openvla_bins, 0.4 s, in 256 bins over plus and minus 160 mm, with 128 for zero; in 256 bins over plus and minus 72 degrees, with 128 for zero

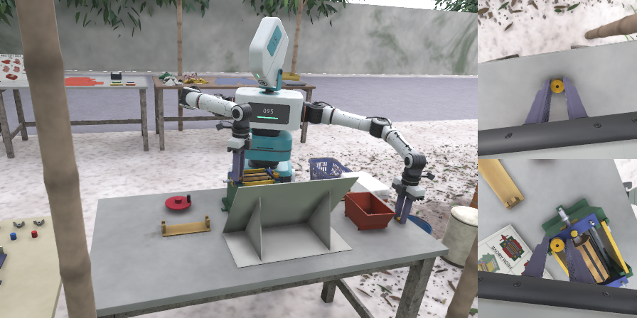R -3 67 1368, -5 93 38, 40 -32 86, 32. L 669 248 1435, -5 93 38, 29 37 -88, 24. Base. Camera 748, 5 -93 -37

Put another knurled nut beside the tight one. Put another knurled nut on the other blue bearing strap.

128 121 125 131 80 109 64 128 128 128 128 128 128 2 128 128 128
